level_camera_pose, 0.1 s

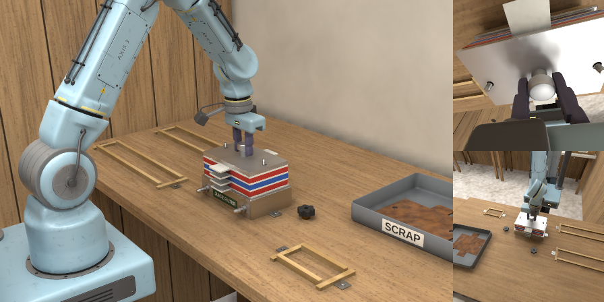R 6 503 1383, 0 100 0, 58 0 -82, 31. Base. Camera 634, -2 35 94, 100 5 0
R501626596500600500558500418031 B500500500

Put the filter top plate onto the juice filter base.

R501626596501600500558500418000
